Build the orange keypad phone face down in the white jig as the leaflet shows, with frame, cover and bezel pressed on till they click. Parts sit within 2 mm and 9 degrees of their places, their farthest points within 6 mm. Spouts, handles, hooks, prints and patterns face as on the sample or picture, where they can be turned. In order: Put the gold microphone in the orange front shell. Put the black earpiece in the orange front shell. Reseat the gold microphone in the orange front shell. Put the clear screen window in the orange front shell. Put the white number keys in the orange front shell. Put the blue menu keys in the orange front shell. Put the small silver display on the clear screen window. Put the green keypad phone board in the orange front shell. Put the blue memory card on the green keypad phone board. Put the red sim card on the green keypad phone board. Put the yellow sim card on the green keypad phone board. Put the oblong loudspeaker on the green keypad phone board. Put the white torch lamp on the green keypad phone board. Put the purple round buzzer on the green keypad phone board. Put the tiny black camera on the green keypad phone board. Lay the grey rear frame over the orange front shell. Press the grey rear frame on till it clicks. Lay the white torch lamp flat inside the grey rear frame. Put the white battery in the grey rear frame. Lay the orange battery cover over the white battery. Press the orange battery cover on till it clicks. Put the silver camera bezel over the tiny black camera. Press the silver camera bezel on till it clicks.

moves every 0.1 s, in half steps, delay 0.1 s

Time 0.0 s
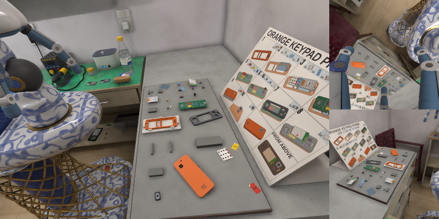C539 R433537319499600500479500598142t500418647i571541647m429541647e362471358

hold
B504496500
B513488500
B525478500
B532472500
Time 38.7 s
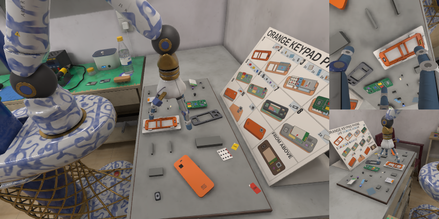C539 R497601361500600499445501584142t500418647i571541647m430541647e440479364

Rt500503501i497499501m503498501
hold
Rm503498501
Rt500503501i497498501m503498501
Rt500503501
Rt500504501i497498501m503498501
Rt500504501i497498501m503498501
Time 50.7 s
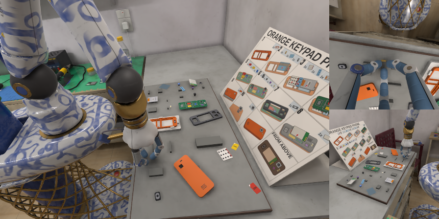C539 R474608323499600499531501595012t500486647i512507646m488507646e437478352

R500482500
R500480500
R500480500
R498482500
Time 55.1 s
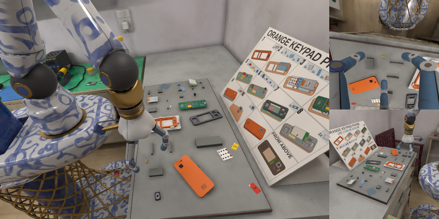C539 R473601323499600499533501594087t500445647i543525647m458524647e431475354

R498500499500502500500t500508500i490494493m510494492
Rt500508500i490494489m511494488
R498500500500502500500t500510496i489494489m510494490
R498500500500504500500t500511491i490494492m510495493
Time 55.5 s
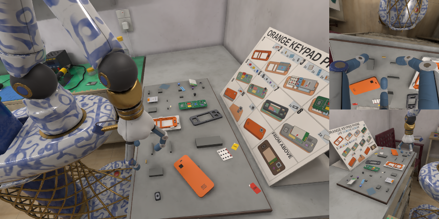C539 R473601323499600499534501594059t500455646i530517636m471516635e431475354

Rt500512488i491495496m509495497
R498500499t500512490i492495499m509495499
R498500499500502500500t500510494i490494500m510494500
Rt500507498i494496500m504497500
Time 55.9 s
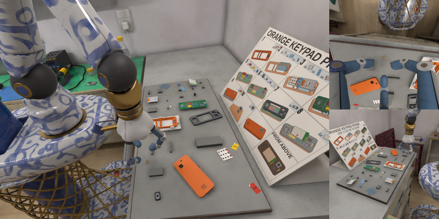C539 R472601323499600499536501593032t500471633i519511633m482511633e430475354

R498498500500502500500t500505500i495497500m505497500
Rt500504500i496498500
R498500499500502500500t500504500i497499500
R498500499t500507500
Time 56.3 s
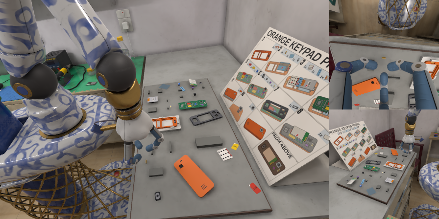C539 R472601323499600499537501593021t500476633i513508633m486508633e430475354

R498500499500502500500t500506500
R498500500500504500500t500506500
R498500500t500501499i498499499m502499499
Rt500504497i493496495m507496495
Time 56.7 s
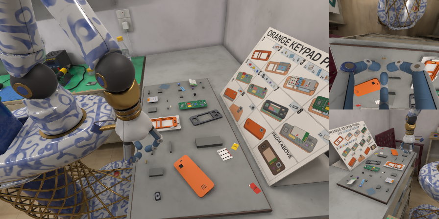C539 R472601323499600499539501592015t500483633i513507633m487507633e430475354

R498500499500502500500t500502500i501500500m500500499
R498500499i502501501m498501501
R498502499500502500500
R498506500500502500500
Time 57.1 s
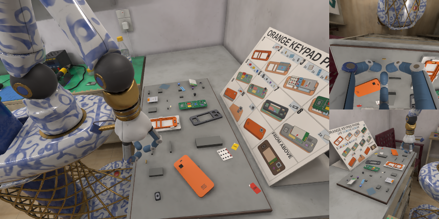C539 R471601323499600499540501592012t500485632i512507632m488507632e430475354

R498512500500502500500
R498518500500502500500
R498524499500502500500
R498526499500502500500
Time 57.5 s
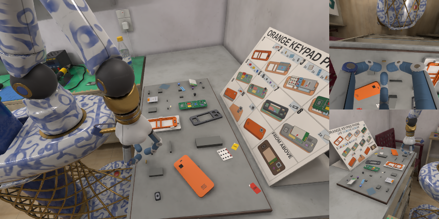C539 R471605323499600499542501591014t500485633i513507632m487507632e433476353

R500524500
R500522500500502500500
R498518500
R498514500
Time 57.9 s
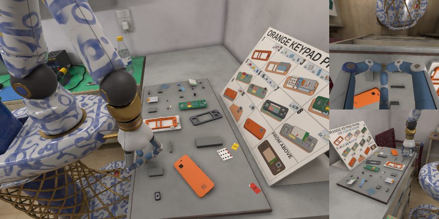C539 R470610323499600499543501590014t500485633i513507632m487507632e436478352

R500512500
R500510500500502498500
R500506500
R500502500500500500500
